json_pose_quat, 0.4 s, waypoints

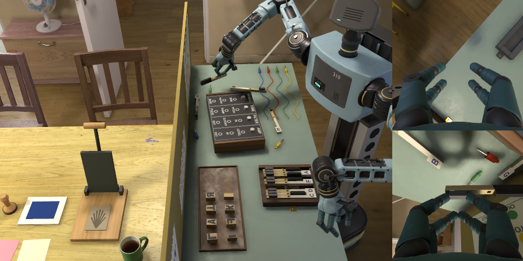R 269 -567 125, 2 -42 -91, 100 5 0, 26, tips 19 -20 131, 19 22 131, -19 8 127, -19 -7 127. L 421 427 132, -10 39 -92, 98 20 -2, 42, tips 19 29 130, 19 -29 131, -19 -29 131, -19 29 131. Base. Camera 1141 909 1264, -32 -67 -67, -88 47 -4
{"right": {"position": [0.269, -0.567, 0.125], "rotation": [0.154, 0.674, 0.707, -0.149], "gripper": 0.026, "thumb": [0.019, -0.020, 0.131], "index": [0.019, 0.022, 0.131], "middle": [-0.019, 0.008, 0.127], "ring": [-0.019, -0.007, 0.127]}, "left": {"position": [0.421, 0.427, 0.132], "rotation": [0.163, -0.619, -0.758, -0.123], "gripper": 0.042, "thumb": [0.019, 0.029, 0.130], "index": [0.019, -0.029, 0.131], "middle": [-0.019, -0.029, 0.131], "ring": [-0.019, 0.029, 0.131]}, "base": [0.000, 0.000, 0.000]}

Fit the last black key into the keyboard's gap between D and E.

{"right": {"position": [0.383, -0.436, 0.125], "rotation": [0.193, 0.437, 0.874, -0.094], "gripper": 0.011, "thumb": [0.019, -0.010, 0.128], "index": [0.019, 0.006, 0.126], "middle": [-0.019, 0.007, 0.126], "ring": [-0.019, -0.006, 0.126]}, "left": {"rotation": [0.163, -0.619, -0.758, -0.122], "middle": [-0.019, -0.030, 0.131]}}
